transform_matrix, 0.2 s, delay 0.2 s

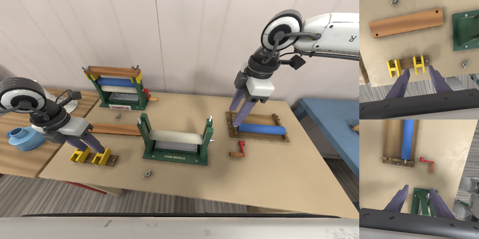R 444 -205 215, 0 1 -100, -99 11 0, 64. L 349 336 123, 0 0 -100, -11 -99 0, 58. Base. Camera 146 0 548, 63 0 -77, 0 -100 0
right matrix: -0.113 -0.994 -0.001 0.444 -0.994 0.113 0.008 -0.205 -0.008 0.002 -1.000 0.215; gripper: 0.064
left matrix: 0.994 -0.109 -0.001 0.349 -0.109 -0.994 -0.002 0.336 0.000 0.002 -1.000 0.123; gripper: 0.058
base: 0.000 0.000 0.000

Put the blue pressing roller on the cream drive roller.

right matrix: -0.115 -0.993 0.000 0.468 -0.993 0.115 0.002 -0.292 -0.002 0.001 -1.000 0.174
left matrix: 0.994 -0.109 -0.001 0.349 -0.109 -0.994 -0.001 0.336 -0.001 0.001 -1.000 0.123
